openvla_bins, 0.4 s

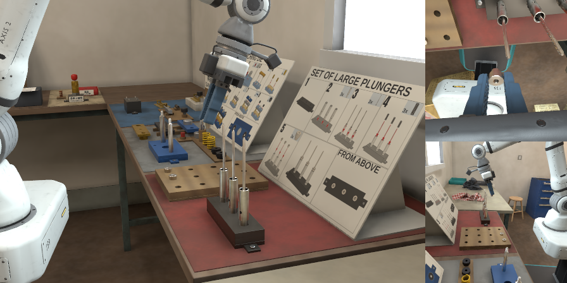R -9 -49 925, -34 93 14, 29 25 -92, 19. Camera 392, -2 -97 -26

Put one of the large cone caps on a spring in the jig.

166 127 70 128 128 128 0
